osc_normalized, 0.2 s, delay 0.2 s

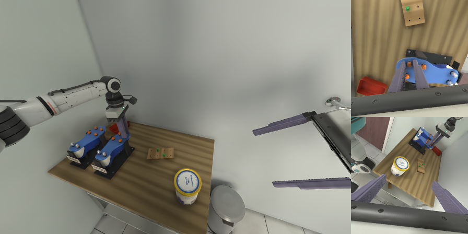R 424 -170 271, 8 78 -62, 91 20 36, 128. L 551 387 122, 0 0 -100, -97 -24 0, 20. Base. Camera 156 21 537, 81 20 -55, 24 -97 0

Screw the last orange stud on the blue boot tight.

[0.000, 0.000, 0.000, 0.000, 0.000, 0.000, -1.00, 0.000, 0.000, 0.000, 0.000, -0.001, 0.026, 0.68, 0.000, 0.000, 0.000]
